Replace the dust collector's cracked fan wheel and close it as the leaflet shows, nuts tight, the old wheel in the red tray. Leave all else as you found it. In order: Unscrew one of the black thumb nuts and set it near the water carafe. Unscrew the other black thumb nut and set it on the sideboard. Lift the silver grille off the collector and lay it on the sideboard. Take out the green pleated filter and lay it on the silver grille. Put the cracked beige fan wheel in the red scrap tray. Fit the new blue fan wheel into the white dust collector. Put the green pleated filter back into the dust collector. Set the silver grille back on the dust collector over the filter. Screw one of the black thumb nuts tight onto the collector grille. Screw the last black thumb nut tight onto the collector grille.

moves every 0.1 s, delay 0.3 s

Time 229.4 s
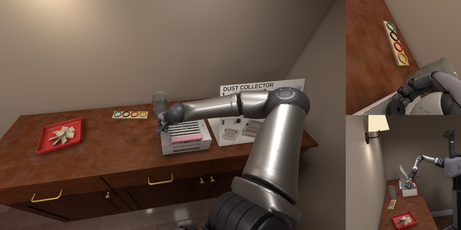C546 R491634358500600500448500585022t513520605i521554606m505555605r492534555e568559315 E467546

R499499499500562500500m500495498
R499499500501569500500t502514496i498490497m500494497
R499499500501571500500t503516495m500493497r500500498
R500499500501572499500i498490497r500500498
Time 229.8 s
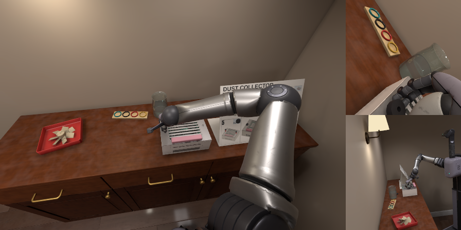C546 R491634359500600499489501599020t512522604i521553606m505555605r492534553e560557319 E467546

R499499499501572499500t503517495r500500498e446507511
R499499499501572499500r500500498
R499499499500572500500
R499499499500572500500t505517495r500501498
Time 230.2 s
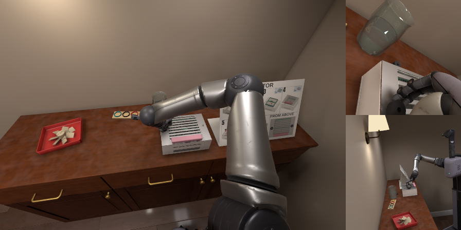C546 R491634359500600499560501580019t511522604i521552606m505554605r492534551e545555323 E467546

R499499499500572500500
R498499499500572500500
R498499499501572500500r500501499
R498499500501572500500
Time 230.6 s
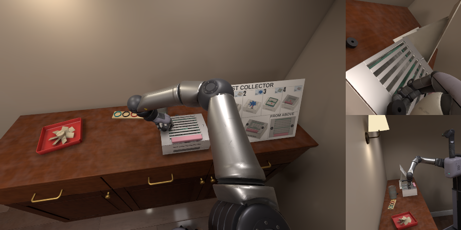C546 R491634358500600500600500495019t511523604i521553606m505555605r492535548e527561326 E467546

R499499500501572500500t504515495i497489496r500501499
R499499500500572501500
R499499500501572501500
R499499500501572501500
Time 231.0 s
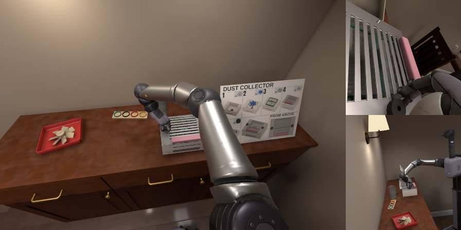C546 R491634358501600500561499420019t513523604i521554606m506555605r492536547e524569327 E467546

R499499500501572500500
R499499501500572501500
R500499501500573501500
R500499501501573501500
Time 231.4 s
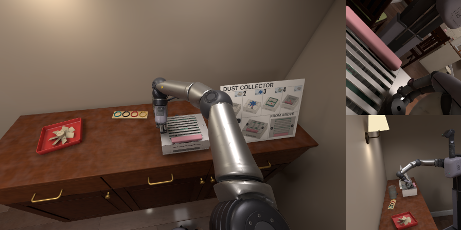C546 R491634358501600500479500402019t514523604i521554606m505555605r492536547e537570327 E467546

R500499500501573500500
R500499500501571501500
R500499500501564501500
R499499500501555502500t501515496
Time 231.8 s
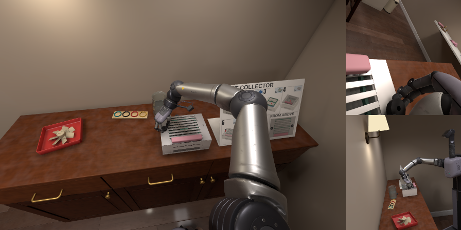C546 R491634358502600500412502453019t514523604i521554606m505555605r492536547e558567322 E467546

R498499500501548501500
R499499499501535501500e499471492
hold
R500499500500507501500i498490497
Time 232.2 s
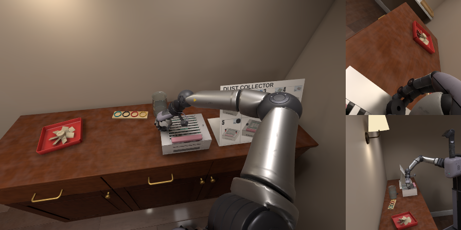C546 R491634359501600499403501523019t514522604i521553606m505554604r492536547e569562316 E467546

Rt501511497i498492498m500496499
hold
hold
Rt501505499i499496499m500498499
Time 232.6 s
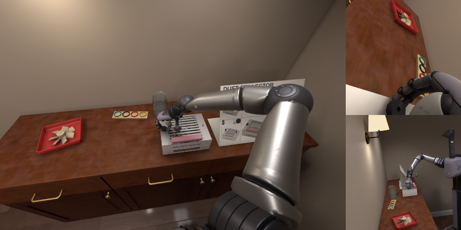C546 R491634359500600499408500539019t513522604i521553606m505554605r492536547e568556315 E467546

R499499500500498500500t500499500i500500499m500500499
R499499500500495499500t500498500i500502500m500502500
R500499499500492500500t500497500i500503500m500503500
R500499499501481500500t500497500i500504500m500504500
R500499499500467500500t500495500i500509499m500505500r500499503
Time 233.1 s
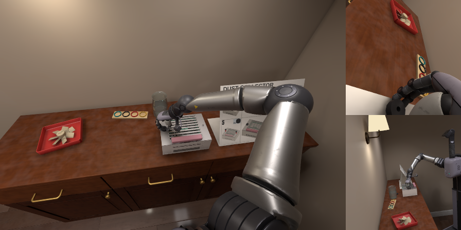C546 R491634359500600499408500538021t513521604i521554606m506555605r492536547e568557315 E467546

R500500499500454500500t500497500i499506499m500504500r500499504
R499500500500444500500i499504500r500499504
R498499499500436501500m500502500r500499505
R498499499500431501500
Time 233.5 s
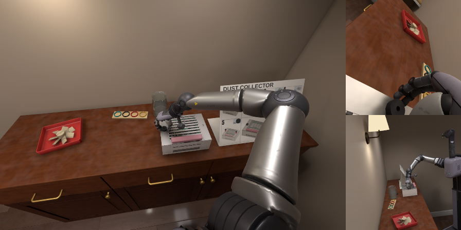C546 R491634359501600500401501512032t513516604i521561605m506560605r492535549e568564317 E467546

R498499498500428501500r500499503
R499499498500428501500i500499500
R499499498500428500500r500500501
R499499499500429499500
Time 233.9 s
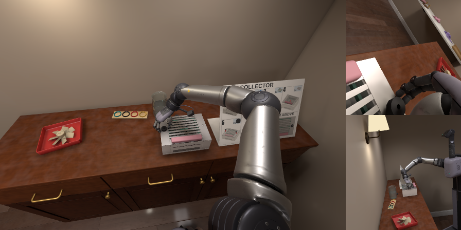C546 R491634359501600500420500440035t513516604i520563605m506563605r492534554e552568324 E467546

R500499499500428499500
R500499499500428499500
R501499499501428499500
R501498499501429499500
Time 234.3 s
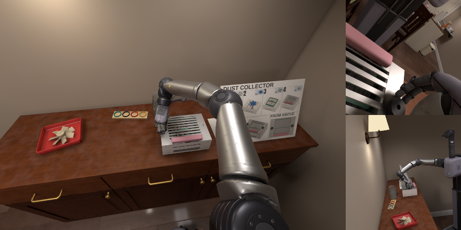C546 R491634358499600500483500401035t513516604i520562605m506563605r492534555e536570327 E467546

R501498500501429499500
R500498500501429499500
R500499500501428500500
R500498499501428500500
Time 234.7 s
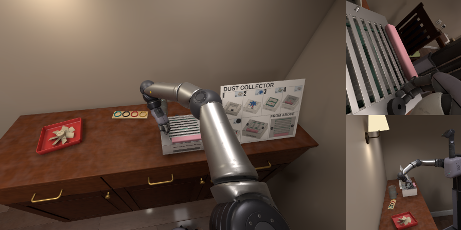C546 R491634358499600499572500430035t513516604i520562605m506563605r492534555e524567326 E467546

R500498498500429500500
R500498498500429500500
R499499498500429500500
R499499498500429500500
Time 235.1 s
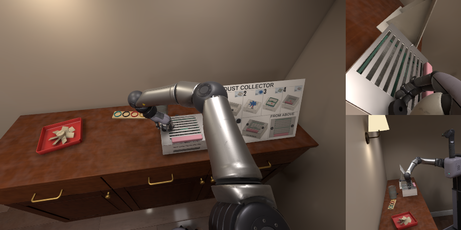C546 R491634359500600500599500510035t513516604i520562605m506563605r492534555e530559325 E467546

R499499498500429500500
R500499498500429500500
R500499498500432500500
R499499498501451500500e545510487
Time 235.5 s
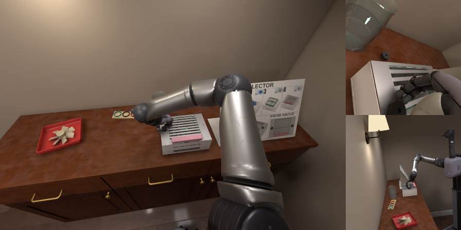C546 R491634359500600500557500582035t513516604i520562605m506563605r492534555e545554323 E467546

R499499499501474500500
hold
hold
hold
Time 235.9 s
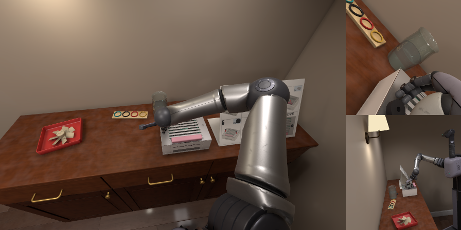C546 R491634358500600500492500600035t513516604i520562605m506563605r492534555e559556319 E467546

Rt500503500i500496500m500497500
Rt500505500i500494500m500496500
R500500499499501500500m500496500
Rt500504500i500494500m500496500
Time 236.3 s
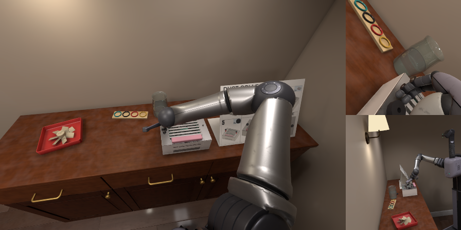C546 R491634358500600500484500599034t513516604i520562605m506563605r492534555e561557318 E467546

R499499499500501500500t500504500i500494500m500496500
Rt500498500i500494500m500496500
R499499500500501500500i500499499m500496500
R500500499500505500500m500496500
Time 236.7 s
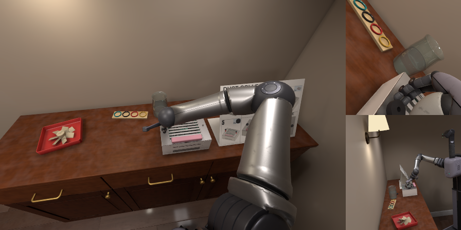C546 R491634358500600499485501599025t513520604i520556606m506558605r492534555e561557318 E467546

R500500499500526500500m500496500
R500499499500549500500t500505499i499496499m500499499
R499499499500565500500t500511498i499494499m500497498r500500498
R498499499500571499500t501515497i499492499m499495498
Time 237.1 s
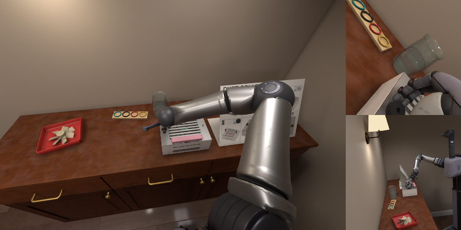C546 R491634359500600499487501599024t513518604i520554605m506554605r492534555e560557318 E467546

R499499498500573499500t502515496i499492498m499493497r500500497e445506511
R499499498500573499500t503516496m499492497
R499499498500573499500i498492497r500500498
R499499498500573499500t504516496i498491497m500491497r500500498
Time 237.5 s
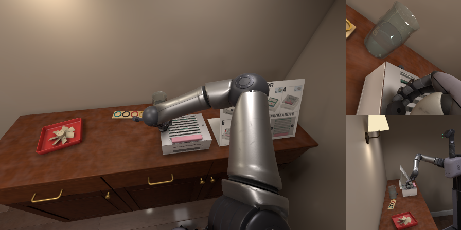C546 R491634359499600499551501586020t511521604i520552605m506554605r492534554e545554323 E467546

R498499498500573499500r500500498
R498499499500573500500
R498499499500573500500i498490497r500500498
R498499499501573500500
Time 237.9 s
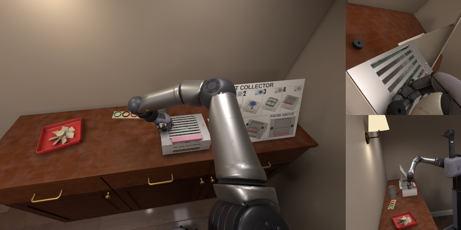C546 R491634359500600499599500514018t512522604i520551605m505554605r492534551e529559325 E467546

R498499500501573500500
R498499500501573500500m499490496r500501498
R499500501500573501500
R499500501500574501500
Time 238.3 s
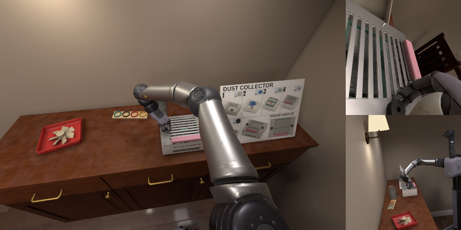C546 R491634358500600499574499433018t513522604i521552606m505554605r492534549e523567326 E467546

R499499501500574501500t500514496i498488496r500501499
R499499501501574500500
R499499501501574500500
R499499502501574501500
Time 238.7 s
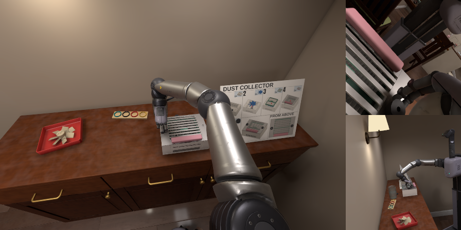C546 R491634358501600500485500401018t514522604i520553606m505554605r492535547e538569327 E467546

R500499502501573501500
R500499502501570501500
R499499501501550502500
R499499501501527503500t507515496
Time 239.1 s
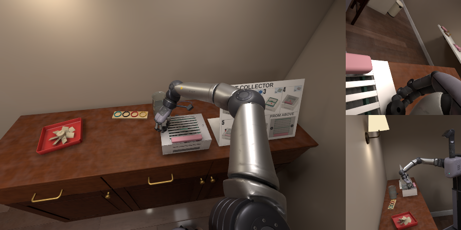C546 R491634358502600500420501440018t512522604i521551606m505554605r492536547e554567324 E467546

Rt510515497
hold
Rt512516496
Rt510513497i497493497m500492497
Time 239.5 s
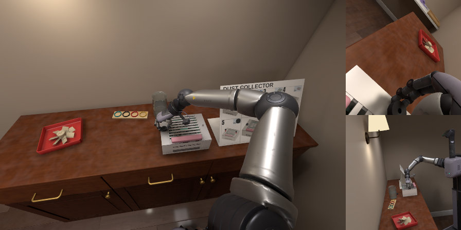C546 R491634358500600499400500501017t506522604i521549605m505554605r492536547e567564317 E467546

Rt504505499i499497499m500497499
R500499502501501500500t500499500i500501500m500501500
Rt500498500i500502500m500502500
R500498503t500497500i500503500m500503500
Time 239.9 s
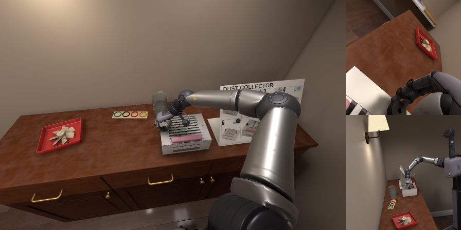C546 R491634358500600499400500501017t507522604i521550605m505554605r492536547e568564317 E467546

R500496502502501500500t500496500i500504500m500503500
R500494502t503491500i500514499m500509499r500499504
R501487501502495500500t504494500i499515499
R501481502503488500500t505496501i498510500m500506500r500500505
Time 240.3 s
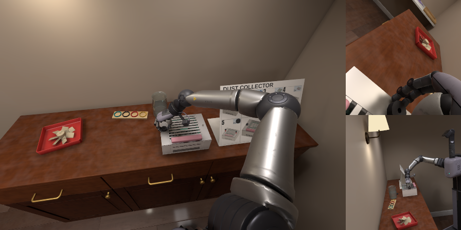C546 R491634358500600498400500502023t506520604i522553605m505557606r492536547e567564317 E467546

R503481506507473500500i498502500r500499505
R505488511510458500500t502500500
R507494514513447499500r500499503
R506497515514443497500m501500500
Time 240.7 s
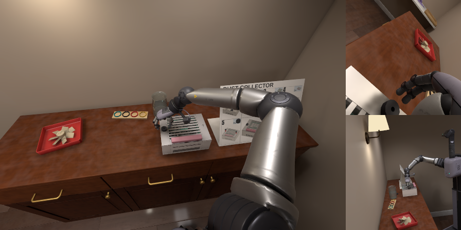C546 R491629359500600502400500494041t511512604i520567605m505565605r492535551e567563317 E467546

R506497515516442494500
R506497514517443492500
R507497514517443489500
R508498514517444487500
